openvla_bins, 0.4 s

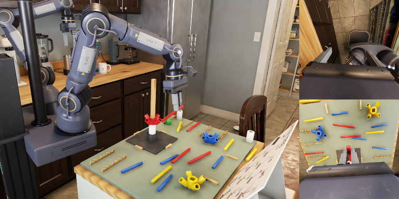R 115 32 987, 11 97 23, -63 24 -74, 11. L -455 -314 1378, -2 94 33, 65 27 -71, 110. Base. Camera 580, 2 -94 -33

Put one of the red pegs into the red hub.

127 125 135 128 128 128 0 128 128 128 128 128 128 255 128 128 128
